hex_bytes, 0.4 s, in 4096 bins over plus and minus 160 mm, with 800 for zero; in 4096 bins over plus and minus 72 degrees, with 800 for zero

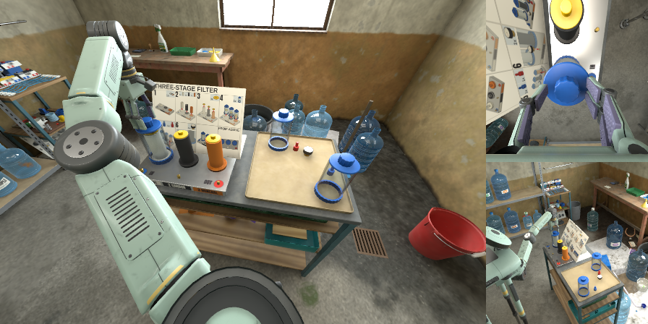R -353 337 560, 0 100 0, -21 0 -98, 66. Camera 557, 0 70 71, 100 0 0

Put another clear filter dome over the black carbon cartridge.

8028007DE8017FE340723
